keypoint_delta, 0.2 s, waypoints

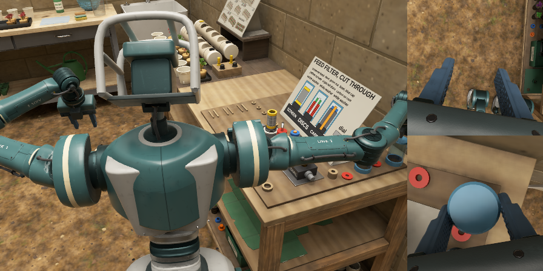R 678 728 1005, 25 94 24, 71 -2 -70, 56. L -435 599 998, -5 94 34, 99 0 13, 51. Base. Camera 834, -2 55 83, 100 4 0

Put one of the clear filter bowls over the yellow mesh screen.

R500450500507499495494500505 L500501499500499502500498501 B500500500
